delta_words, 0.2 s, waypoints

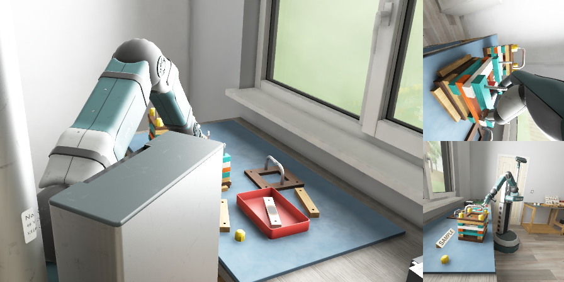R -4 583 1272, 58 76 30, -43 -3 90, 19, tips 15 23 124, 16 71 125, 6 43 73. Base. Camera 714, 1 38 92, 100 -3 0

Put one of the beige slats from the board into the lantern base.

R up 34 open 1t500500500i500500500m500500501 B500500500
